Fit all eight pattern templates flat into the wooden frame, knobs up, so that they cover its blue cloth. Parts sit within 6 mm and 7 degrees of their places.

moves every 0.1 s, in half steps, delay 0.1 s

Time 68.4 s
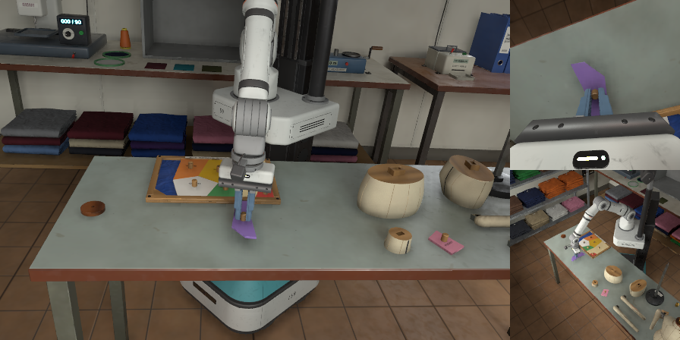C527 R504623448499600500401499513012e508501515

R403480582503492505500
R401482585505492507500
R404484586505492507500
R403484584506492505500
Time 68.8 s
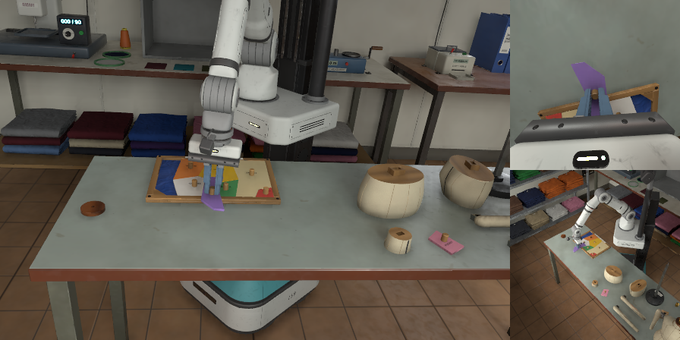C527 R484618466495600502400495507012e499490524

R401484585506492505500
R404486583505492507500
R411496576505494507500
R425510564506494505500
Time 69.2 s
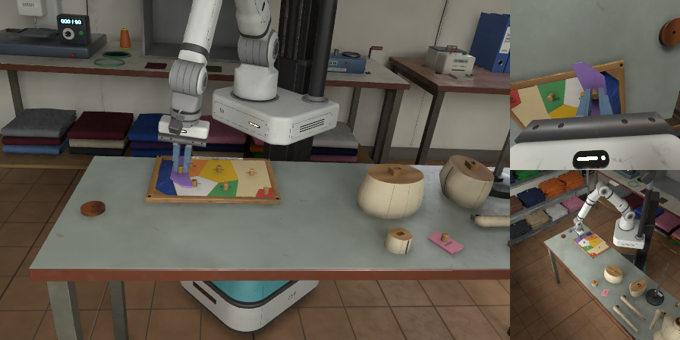C527 R463615484491599505400491501012e490484534

R454530539
R480542516
R495530503
R500512500
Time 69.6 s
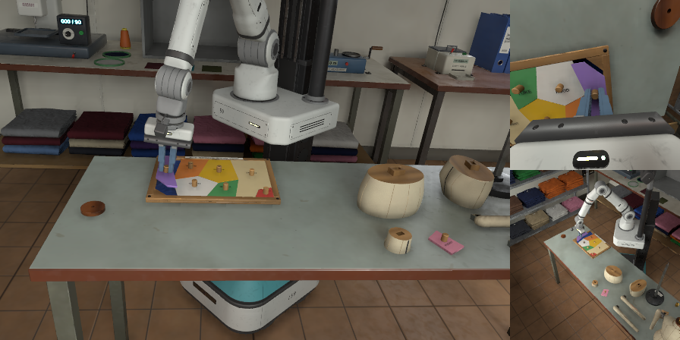C527 R455622492489599507401489499012e483485535

hold
R500498500
hold
hold
hold
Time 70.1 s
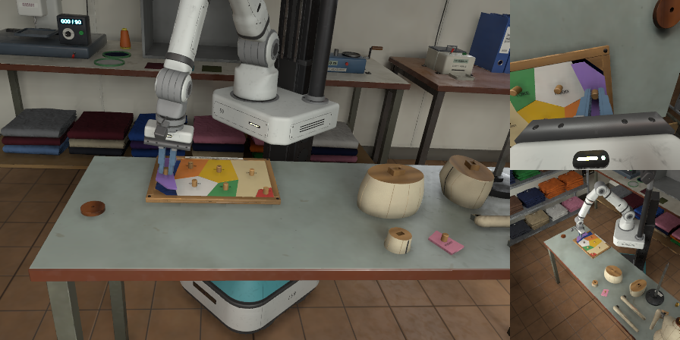C527 R455622492489599507401489499012e482486534

R500498500
hold
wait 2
R498512501
R498522501
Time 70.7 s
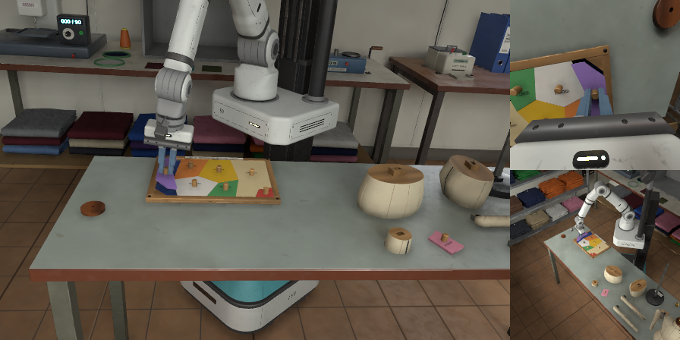C527 R454622492489599507401489499012e483486534

R498522501
R500514500
R502506499
R503504498497500499500
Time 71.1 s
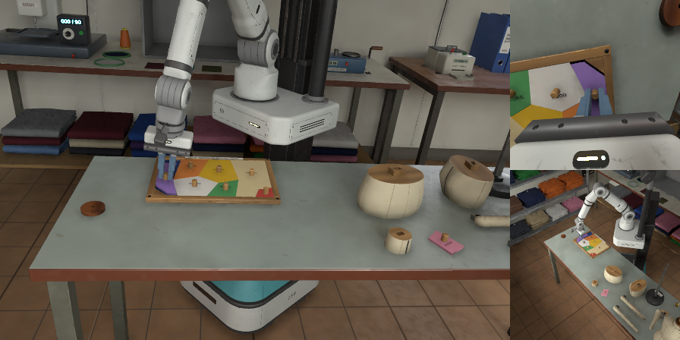C527 R454626492489599507401489499012e481488532

R502506499494500492500
R499508503491500487500
R497508502491500487500
R498508501494500487500
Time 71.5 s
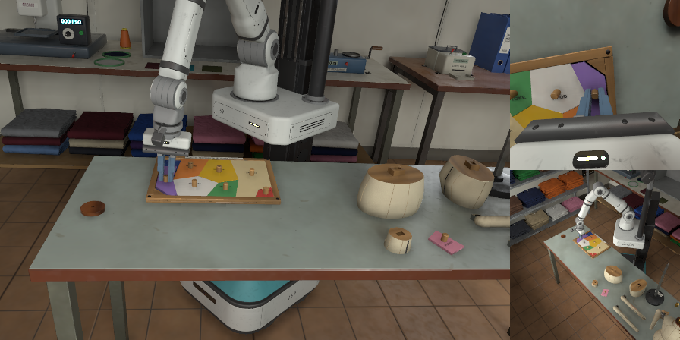C527 R454628492495600502400495499012e479489532

R499506498
R501504497
R502502499
hold
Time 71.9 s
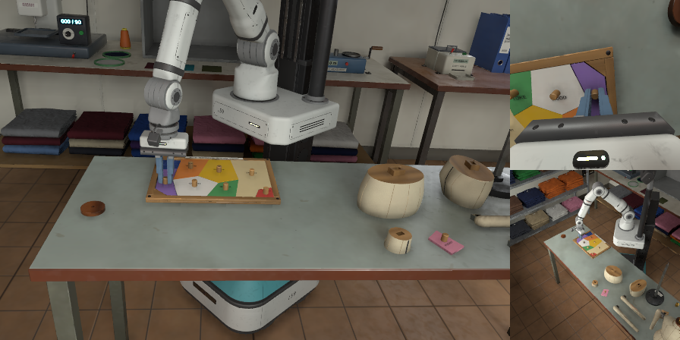C527 R454629491500600500400500499012e477490533

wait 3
R500502500
hold
hold
R500500500
R500500500500500500518
hold
hold
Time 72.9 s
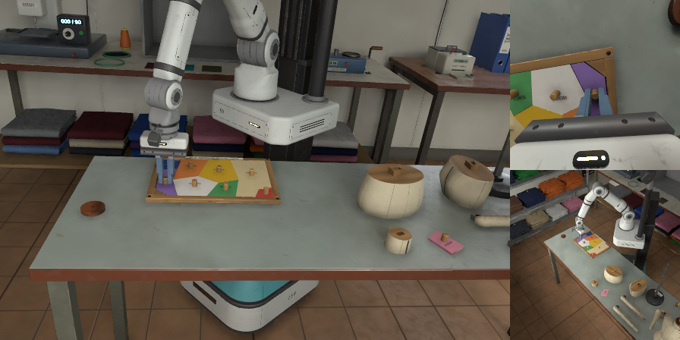C527 R454629491500600500400500499015e477490533

hold
hold
hold
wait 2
R506470498500502500500
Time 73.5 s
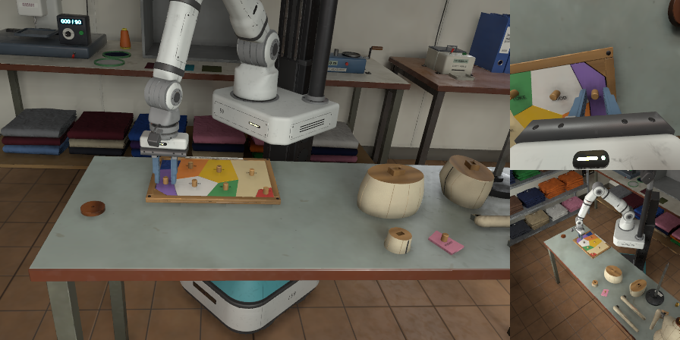C527 R454629491500600500400500499030e477490533

R519442496500504500500
R557448487500508500500
R595472476500512500500
R615488469500516500500
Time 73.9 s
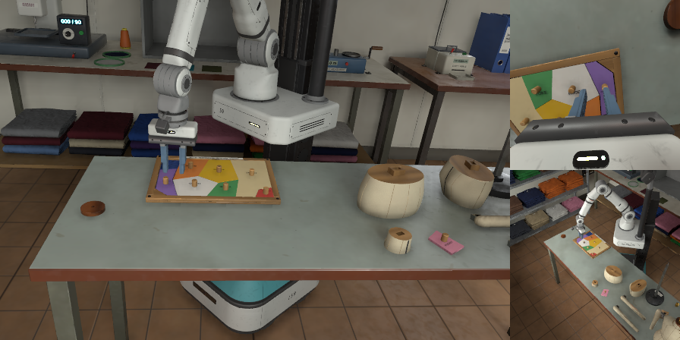C527 R463620489500600500400500504030e482484536

R619490471500518500500
R617492472499518498500
R618494470499516498500
R617492468500516500500
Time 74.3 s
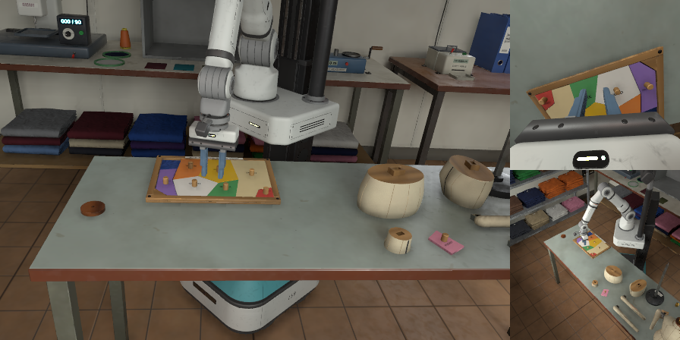C527 R488618483500600500401500517030e497482534

R617492468500516500500
R618492470499518498500
R618492470499518498500
R618492470499516498500
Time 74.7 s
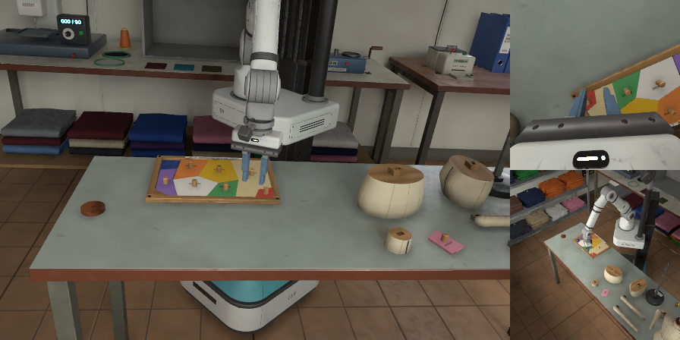C527 R514617476499600500404499529030e511483532

R618494470499516498500
R618494470499516498500
R617492468500516500500
R617492468502516499500
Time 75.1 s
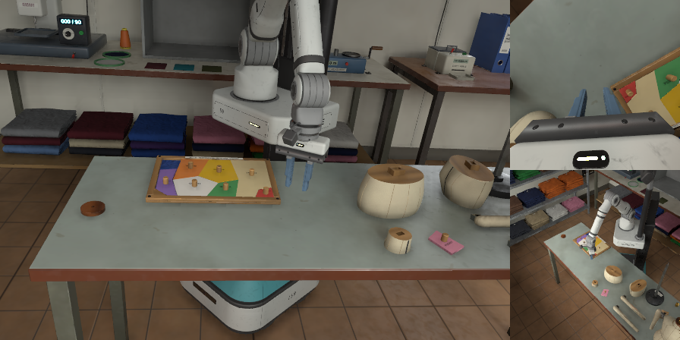C527 R539615469499600500409499540030e525486530

R618492470501518497500
R618492470499518498500
R618492470499516498500
R618494470500516500500
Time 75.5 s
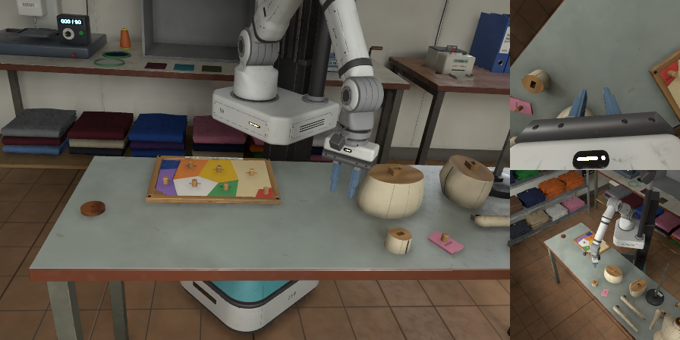C527 R565613462499600500415500552030e538492528

R617494468500516500500
R617492468499516498500
R618492470499518498500
R618492470499518498500
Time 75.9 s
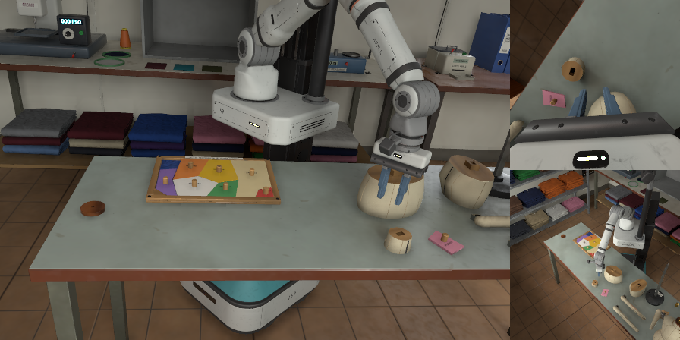C527 R591612456500600500422499562030e550502525

R617494468499516498500
R610504470499514498500
R598516473500514500500
R564534483500510500500
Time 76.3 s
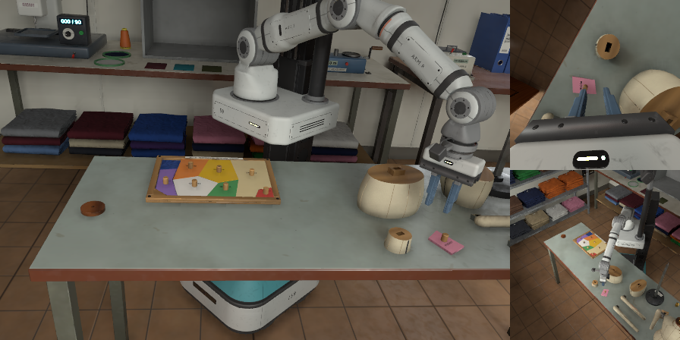C527 R617612449499600501431499572030e566525521

R526544492
R505528497
hold
hold
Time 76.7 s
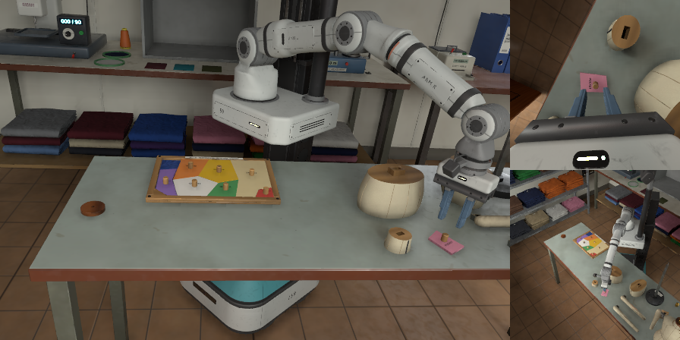C527 R621619448499600501432499573030e568532519

hold
hold
R500500500
R500510500
R499528503
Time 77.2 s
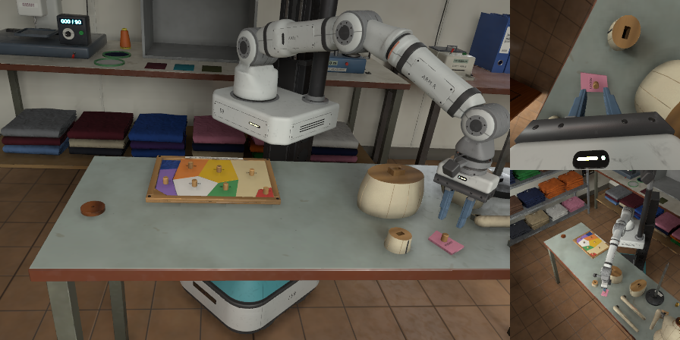C527 R621618448500600500432500573030e568532519

R499540503
R499540503
R500536500
R500532500
